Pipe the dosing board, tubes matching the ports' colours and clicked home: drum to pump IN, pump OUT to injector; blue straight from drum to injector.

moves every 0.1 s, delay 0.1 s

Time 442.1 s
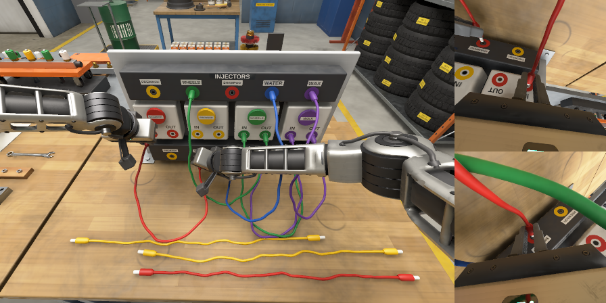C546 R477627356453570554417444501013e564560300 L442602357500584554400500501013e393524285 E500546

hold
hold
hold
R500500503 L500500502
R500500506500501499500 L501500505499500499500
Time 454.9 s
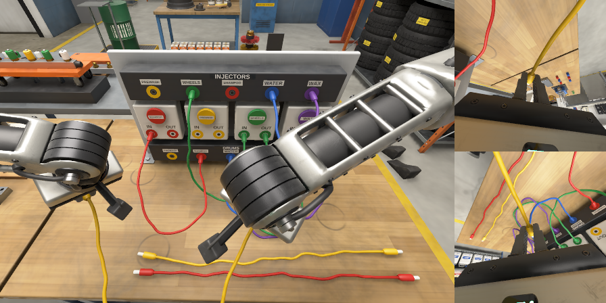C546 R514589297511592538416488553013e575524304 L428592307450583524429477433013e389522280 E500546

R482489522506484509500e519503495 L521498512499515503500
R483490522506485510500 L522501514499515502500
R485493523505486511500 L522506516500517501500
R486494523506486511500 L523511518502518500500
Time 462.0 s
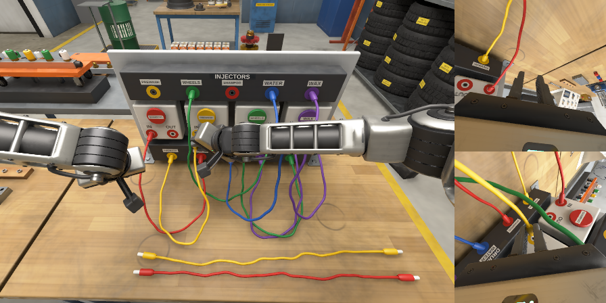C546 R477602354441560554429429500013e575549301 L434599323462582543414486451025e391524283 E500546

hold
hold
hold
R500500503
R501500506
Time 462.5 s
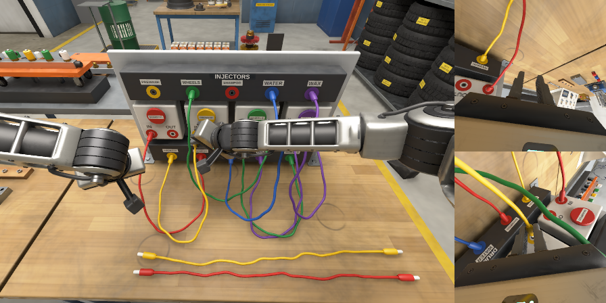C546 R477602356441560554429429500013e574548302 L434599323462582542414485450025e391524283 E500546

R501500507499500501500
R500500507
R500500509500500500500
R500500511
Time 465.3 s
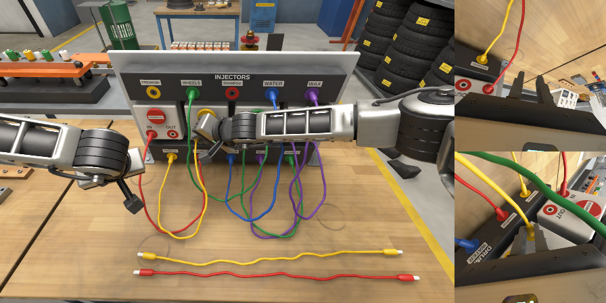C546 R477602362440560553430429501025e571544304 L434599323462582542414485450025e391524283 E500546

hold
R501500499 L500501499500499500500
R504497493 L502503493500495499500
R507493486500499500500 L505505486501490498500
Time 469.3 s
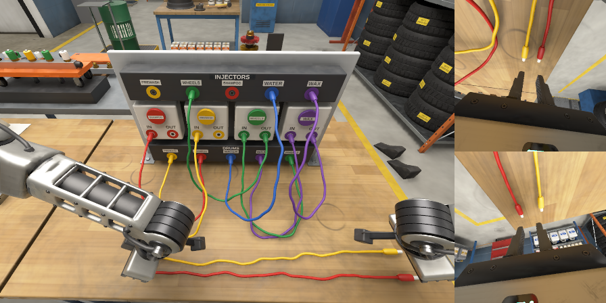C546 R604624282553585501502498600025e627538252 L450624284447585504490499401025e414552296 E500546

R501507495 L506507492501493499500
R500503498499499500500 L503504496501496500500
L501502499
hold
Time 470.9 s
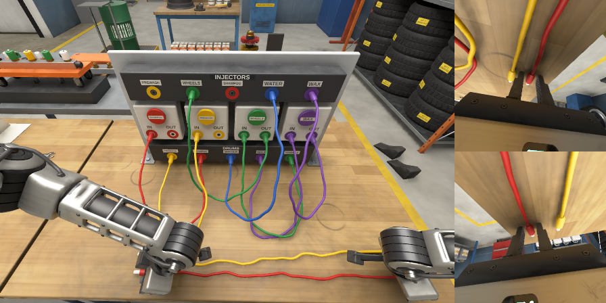C546 R605638279553585499501500600025e625543257 L452638281447585500499500400020e417560294 E500546

hold
hold
hold
hold
R498487501 L501488500
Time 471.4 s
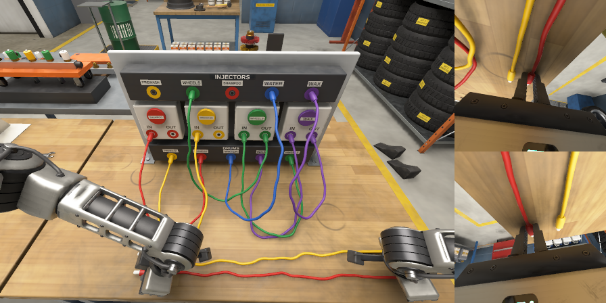C546 R605638279553585499501500600013e625543257 L452638281447585501498500400013e417560294 E500546

R495471502500498500500 L503473500499502499500
R489460507500494500500 L504463504500506499500
R483458514499491500500 L503462508500510499500
R478459523498488499500 L500462516499513499500e497464510
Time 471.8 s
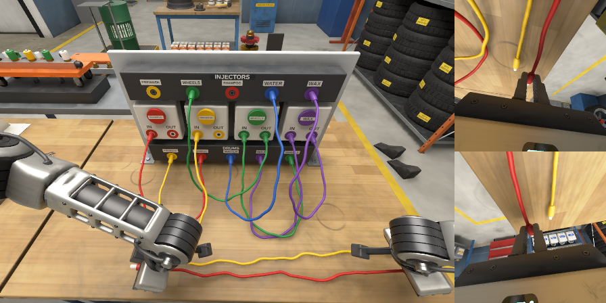C546 R601623282552585503494500600013e627539253 L453624283449586505490500400013e415553296 E500546

R475461530498487499500 L496463522499515499500e496455509
R473462534498486500500 L494464525500516499500
R472463535498485500500 L494465526500516499500
R469464532498484500500 L495468527501516499500
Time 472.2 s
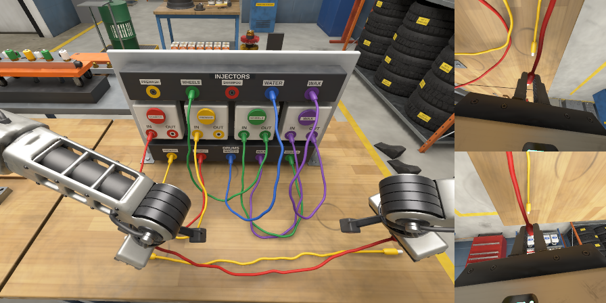C546 R589607296551585512473503596013e623535263 L451609293453587516467500405013e411535298 E500546

R466464529498483500500 L496471527501517499500
R463464526498482500500 L498475526501518500500
R461464523498482501500 L499478525502518500500
R459465519498481501500e479480528 L500482525503518500500
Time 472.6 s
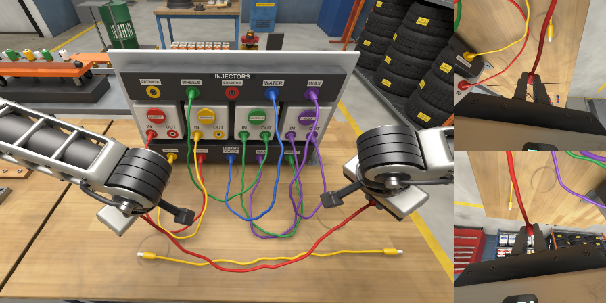C546 R574591307547586522449506586013e616530275 L450597304459587529444502417013e405525294 E500546

R458466516499481501500e478476526 L501485525503518500500
R457467514499481501500e475471524 L501488523503518500500
R457468513499481501500e474471521 L502489523503517499500
R456468513499480501500 L502491522503517498500e485498487
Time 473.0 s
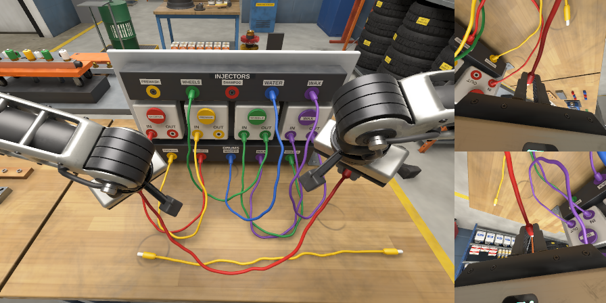C546 R558578312539587531429507570013e608521284 L450592313468585541427505432013e401521291 E500546

R456470514499480501500 L503492523503518498500e483500486
R456472515499480501500 L503494523503518498500
R456474517500480501500 L504496523503518498500
R456477520501481501500 L504500523502518497500
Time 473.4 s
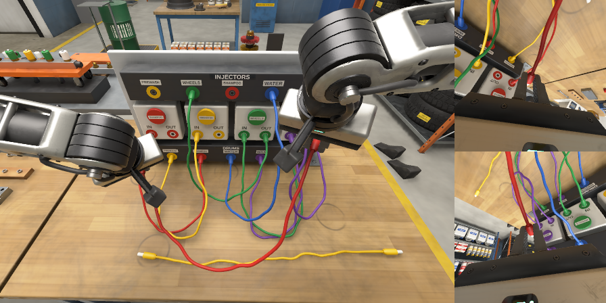C546 R536564319526587541410507543013e594511293 L452589324484584552410510457013e393520284 E500546

R455481523501481501500 L505503524502518496500
R455487527502481502500 L505507524502518495500
R456493531504481502500 L506512524502519495500
R458501536504483503500 L507517527501518495500
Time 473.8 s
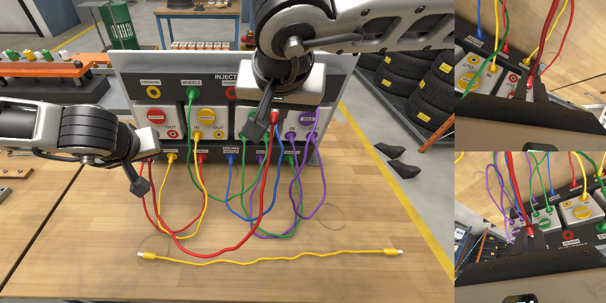C546 R517558330512587549401504517013e583509298 L454592334504583556403517483013e388523279 E500546

R461508539504486503500 L508519529500516495500
R471517538503490503500 L509520531499511497500
R481522536 L508517531499507499500
R490519533501498501500 L507512530499504500500e518500518
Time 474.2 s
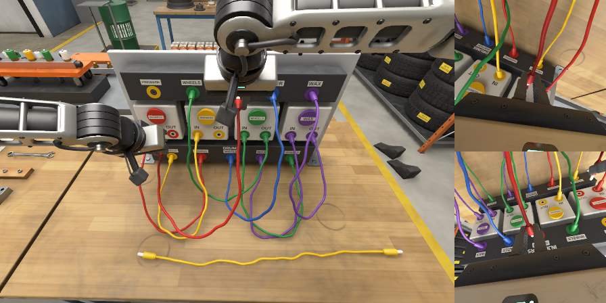C546 R504564346501585553400501502013e574514302 L457600347518583553402521500013e391526283 E500546

R496512529 L504507527
R500506520500500501500 L502503519500501501500
R500502511 L501501510
R500501504 L500500504
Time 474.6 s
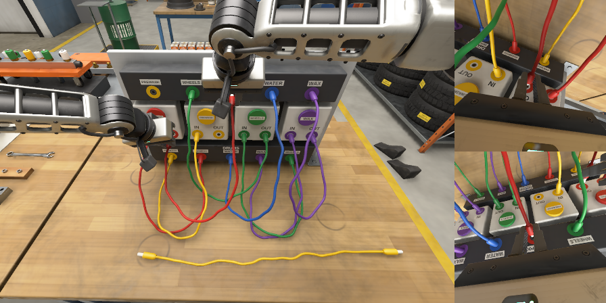C546 R503567355500585553400500501013e571517303 L458602355518583552402520502013e396525287 E500546

hold
hold
R501500500
hold
hold
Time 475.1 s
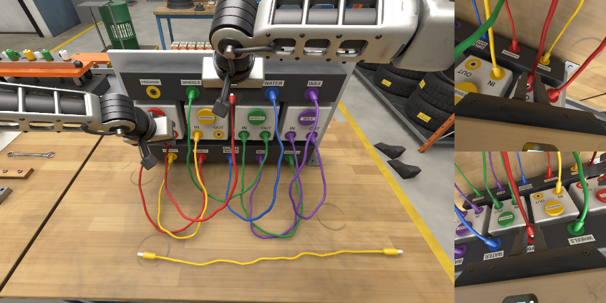C546 R503567355500585553400500501013e571517304 L459602356518583552402520502013e396526288 E500546

hold
hold
R500500503 L500499503
R500500506 L499499506500499499500
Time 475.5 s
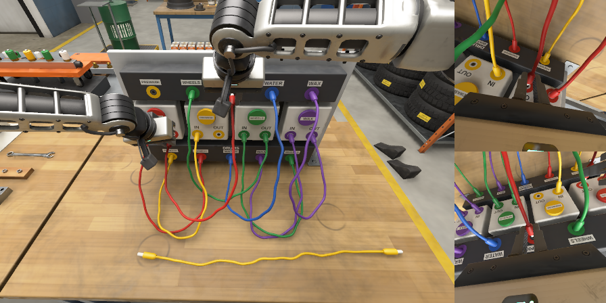C546 R503567356500585553400500501013e571517304 L458602356518583552402520502013e397526288 E500546

R500500507500501499500 L500500507
R500500507 L500500507
R500500508501500500500 L501500509
R501500510 L500499511
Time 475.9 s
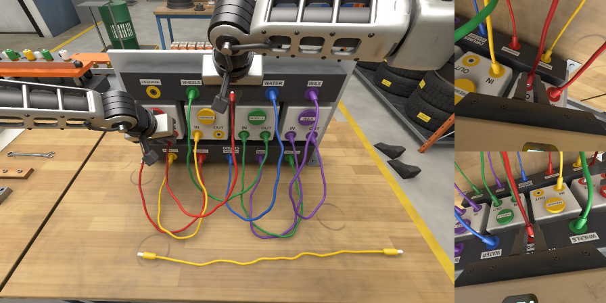C546 R503567359501585553400500502013e570517304 L459602359519583552402521501013e397526289 E500546

R501500509 L500499509
hold
hold
hold
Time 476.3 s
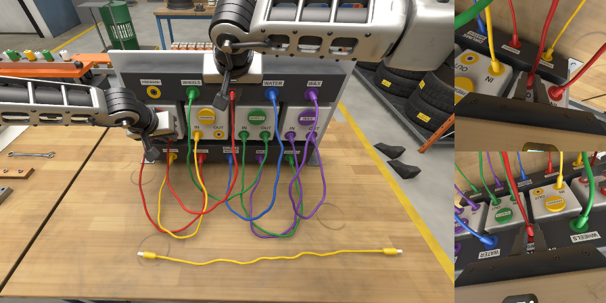C546 R503567360501585553400500501013e569518304 L459602361518584552402521501013e399526290 E500546

R501499513 L499499512502500500500
R501499520502500500500 L499499520503500500500
R500499523505501500500 L499499523505501500500
R500499525508502501500 L499499524506501500500
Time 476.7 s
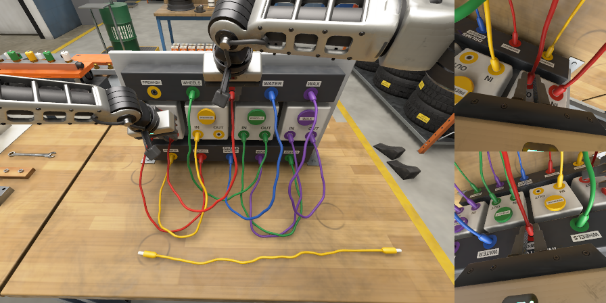C545 R502567363502585552400501502013e567519306 L458602364519583552402521502013e400527293 E500546

R501499525506499501500 L500498522504498499500
R502498524503496501500 L500498523502496500500
R501497524501499501500 L499498524501498500500
R500497522501503501500 L499497522501502499500
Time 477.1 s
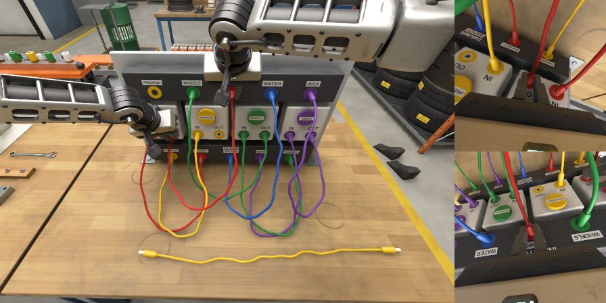C545 R503567364501586551400501500013e567519307 L459602365518585550402520501013e401527294 E500546

R500498511 L499498511e498495498
R500500499505500502500 L499499500504499499500
R501500497 L500499498
hold
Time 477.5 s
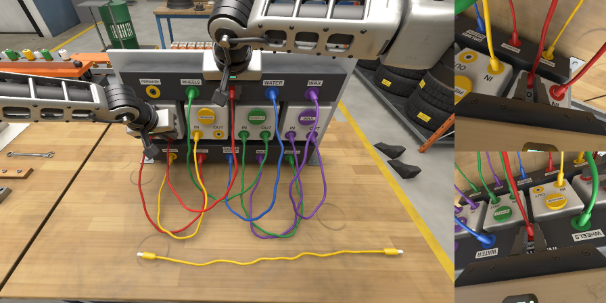C546 R503567361501585552400500502013e569518304 L459602362519584551402521502013e399525290 E500546

L499499499502499500500
hold
R500499498
hold
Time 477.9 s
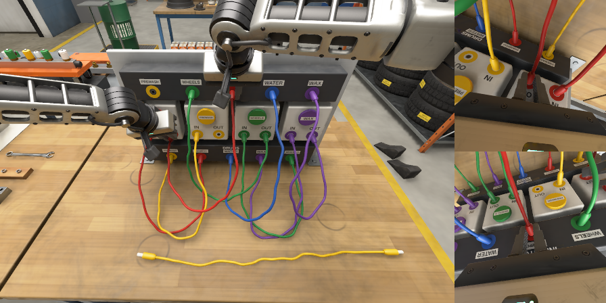C546 R503567361501585553400500502013e569518304 L459602362519583552402521502013e399525290 E500546

hold
hold
R500499497501500500512 L499499498500500500512
hold
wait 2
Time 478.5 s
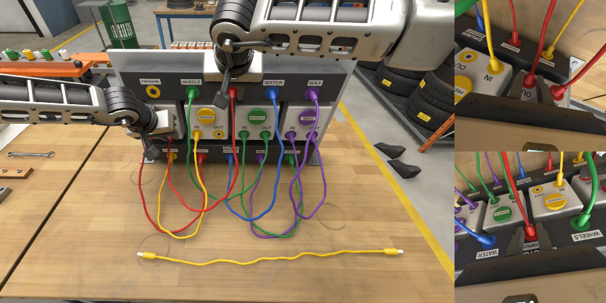C546 R503567361500584554400500502025e569518304 L458602362519583552402521502025e399525290 E500546

R500497497 L499497497500499500500
R500488487499500500500 L496488486500497500500
R502479477499501500500 L493480477500494501500
R509477471500503500500 L491478473501490502500
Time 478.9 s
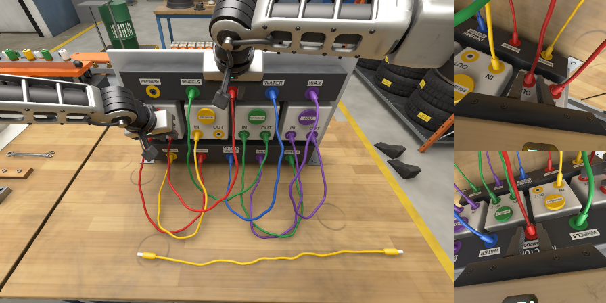C546 R503564357501585553400500502025e571515303 L457598358517583553402521499025e395523287 E500546

R519481470501506500500 L491482474501487502500
R533487469501511500500 L493490477501487502500
R543492468501515500500e532489486 L496497480502490502500
R549496469501517500500e534491484 L497502481502491502500
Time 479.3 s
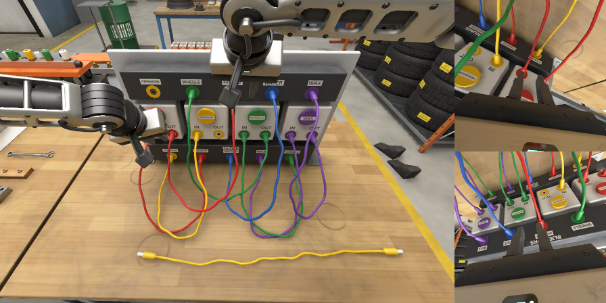C546 R513556344507584554401499513025e582510298 L454592347505582556403519482025e392521283 E500546

R551500470502518500500 L498505480501492502500
R551508471501519499500 L498507479500491502500
R550514473501520499500 L498508478500489502500
R547521475500520499500 L498509477499488502500
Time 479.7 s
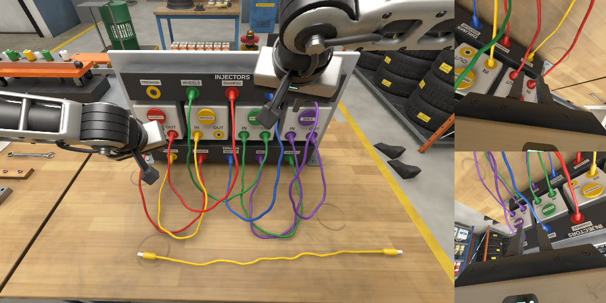C546 R534558332521582553408499539025e596510291 L453595339495581558406516470025e393523284 E500546

R545526476500520499500 L498510476499487502500
R544530477500521498500 L498511476499486502500
R542534478499521498500 L498512475498485502500e513506512
R540537480499520499500 L498512475498485502500e516506513
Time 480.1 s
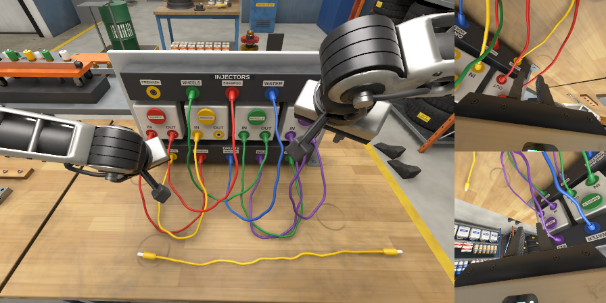C546 R553569322537582545423500564025e605517286 L452599328482582555414514451025e397526289 E500546

R540538481499519499500 L499513475498484502500
R539538481499520499500 L499514475497484501500
R538539481499520499500 L498515474497483501500
R537539481499520500500 L498515474498482501500
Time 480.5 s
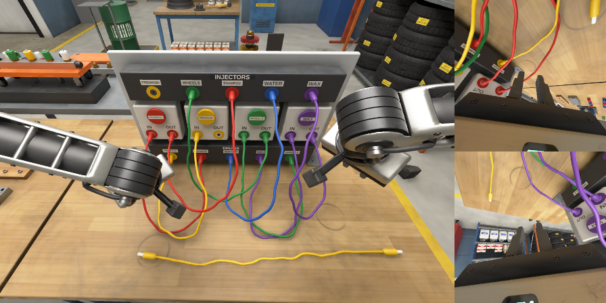C546 R570585314549582531445501584025e613526280 L451605318469583546427510432025e403531293 E500546

R537538480499519501500 L499516474498482501500
R536537480500519501500 L499518474497482501500
R534536481500519501500e513511480 L499519475497481500500
R531535482500517502500e511507481 L499519476498480500500
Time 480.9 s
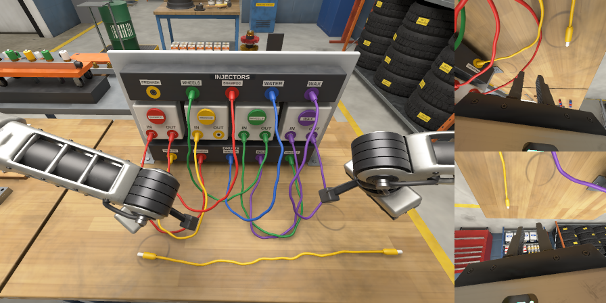C546 R586602305555582515471502596025e619533270 L451612306457584533448506415025e408540296 E500546

R528532483500515502500e511509480 L499519477498480500500
R525530483500513502500e508509483 L500518479498481500500
R521528485501510502500 L500518482498482500500
R518526488501507502500 L499516484498483500500
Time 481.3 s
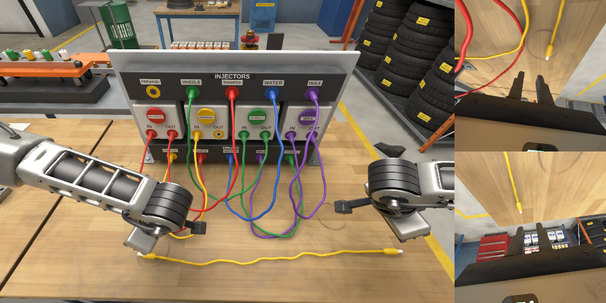C546 R597614299555584504491501600025e623535265 L451618298450585518471504404025e411546296 E500546

R515523490500505501500 L499514487498484500500e506505501
R511519492500503501500 L500512490498486500500e507499503
R507514495 L500509493499489500500e505500502
R504509497 L500506495499494500500e502503500
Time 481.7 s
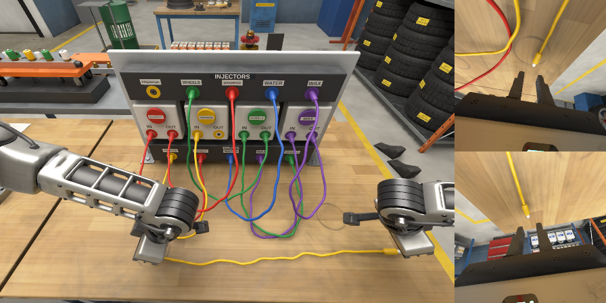C546 R604625294553585500499500600025e624538260 L450626292447585502497501400025e414550296 E500546

R502504498 L500503498499497500500
hold
L500500500
hold
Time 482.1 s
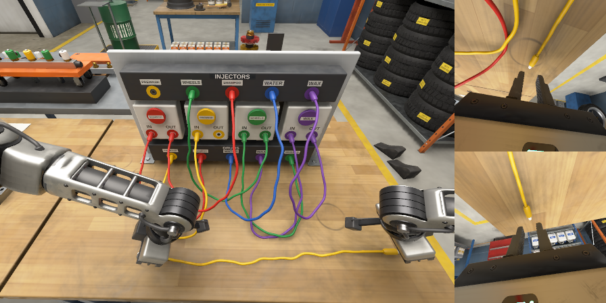C546 R605626293553585500499500600025e624538260 L450626291447585499501500400025e414551296 E500546

hold
R499507501 L500506499500505500500
R499514501500501500500 L500513499501509500500
R499519500 L501518498500510500500
R499520500 L501520499500509500500
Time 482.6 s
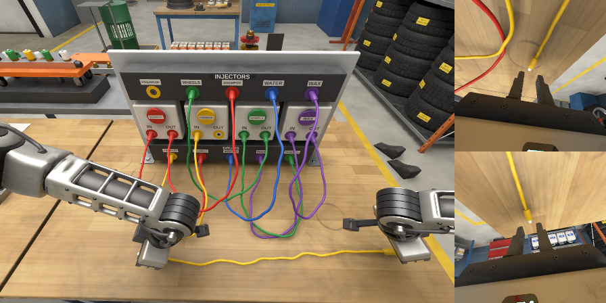C546 R604630293553585500500500600025e623540263 L450630291447585504493500400025e415553296 E500546

R499520500 L500520499
R500517500 L500517499500502499500
R500510500 L500510500
hold
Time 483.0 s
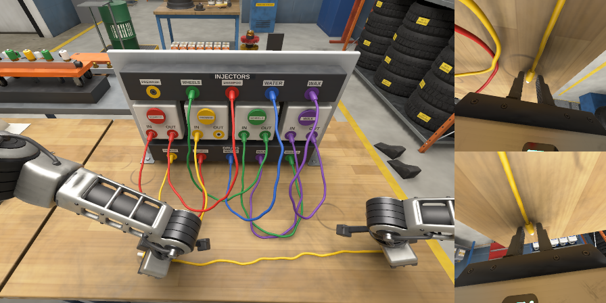C546 R604637293553585500500500600025e621543265 L451637290448585507487500401025e417556296 E500546

hold
R500502500500500501475 L500501500500500500475
hold
hold
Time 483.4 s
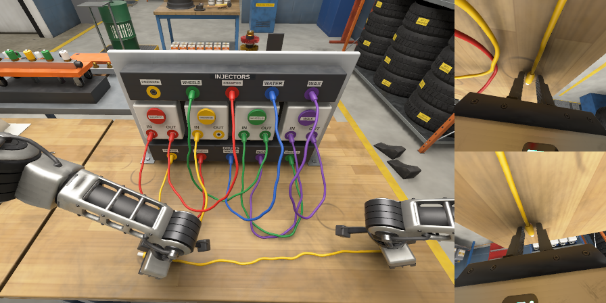C546 R604638294553585500500500600013e621543266 L451638290448585507486500401013e417556296 E500546

R500502500500500500500
hold
hold
R499487502500499500500 L501487501501501500500
R497472504499497500500 L502472501501503499500
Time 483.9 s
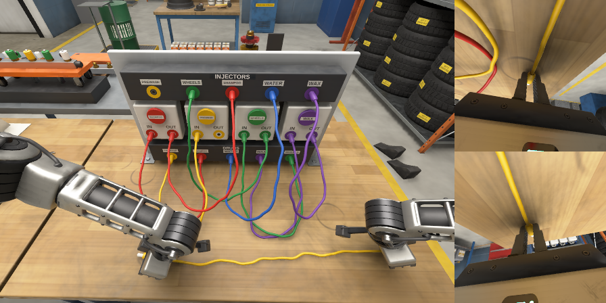C546 R604637293553585500500500600013e622543265 L451637290448585508486500401013e417555296 E500546

R491461508498493500500 L503463502500508499500
R483458511496489500500 L502464505499512500500
R476457512495487500500 L501467510499512500500
R470457509494487501500e497485511 L499470513498511500500
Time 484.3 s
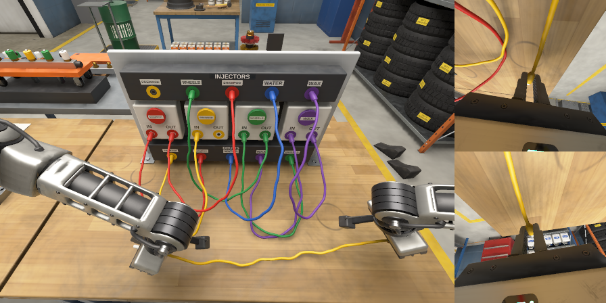C546 R599621297553585504488503599013e623537264 L452623292450585514473500404013e414546298 E500546

R466457507494487502500e494485515 L498472514498511500500
R465458507495487502500e492484518 L497473515498511500500
R463460507496487503500 L498473516498511500500
R461462507497487503500 L497473516498511500500
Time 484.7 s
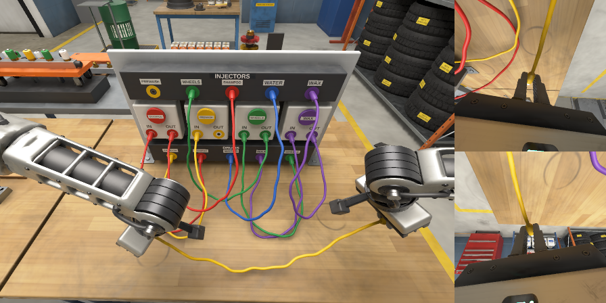C546 R584602300549587507468510594013e619530271 L451610298453586520458498409013e409535297 E500546

R458464507498486503500 L496473516499512500500
R456466507499485503500 L496473515499512499500
R455468508500485503500 L496472515499512499500
R454469508501485504500e473475525 L496472516500513499500
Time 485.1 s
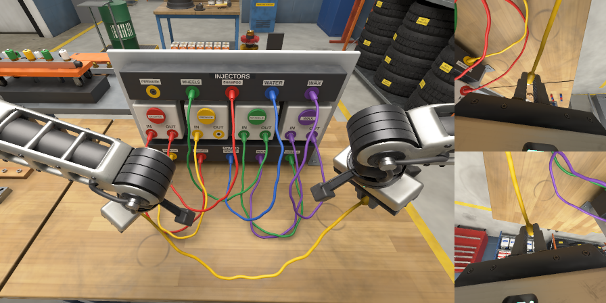C546 R566587303543589515448510585013e610524282 L449598304458587526442497418013e403526293 E500546

R452470508501485505500e469469523 L496472516500513499500
R451472507502484505500e470473520 L496472515500513498500
R450474508503483506500e471481517 L495472515501513498500
R450475508503483506500e471485515 L495472515501513498500
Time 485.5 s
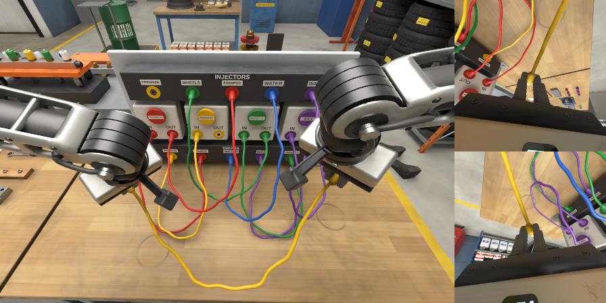C546 R545575306532591526430505571013e597513291 L448587311466588534428498431013e396519286 E500546

R449476509502483506500e470486514 L496471516501514497500
R447478510502482506500 L496471517501515497500
R446483512503482505500 L495472519501516497500
R447489513503482504500 L496474521501516496500
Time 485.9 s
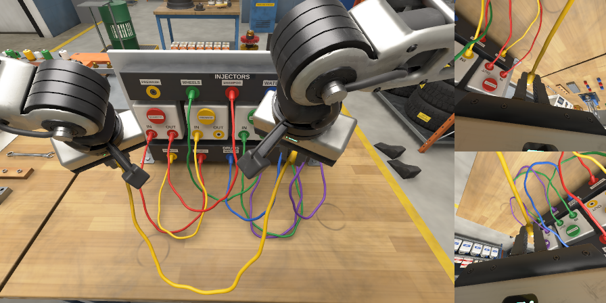C546 R523565310516592536414496550013e584508297 L446574318477588541415502448013e388515277 E500546

R448498515503481502500 L497476523502517496500
R450507517504481501500 L498478524503517495500
R456521520506483499500 L500483525504517494500
R464533522507486497500 L501488526505516494500
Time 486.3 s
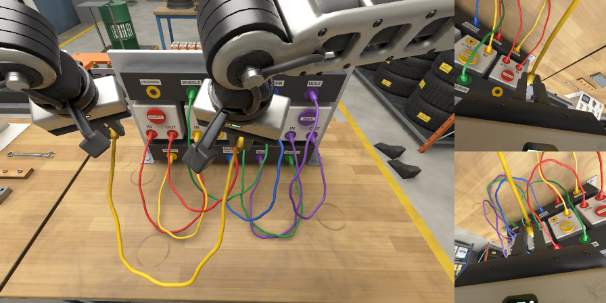C546 R501565317504590543403492525013e569510302 L444564328495588547405510471013e382516269 E500546

R472539525508488496500e473525510 L503494526504514494500
R479542528507489496500e478525507 L505497525504512495500
R488542531505491497500e487524505 L507501523503510496500e501503503
R496539533504494497500 L509504521502508497500e504500507
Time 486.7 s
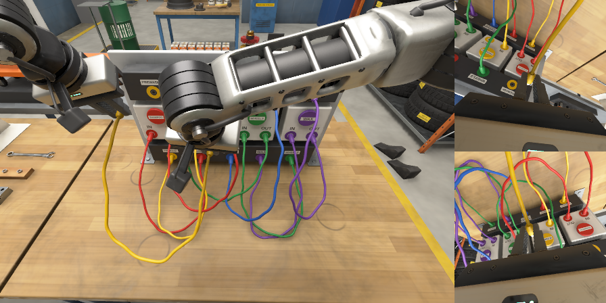C546 R489581328501585552400497507013e559519305 L446561339512585552402519491013e381518268 E500546

R503535534502497498500 L510507519501506498500
R508532534500498499500 L511509517501504499500
R511527534 L510509517501503500500
R510522532 L509508518
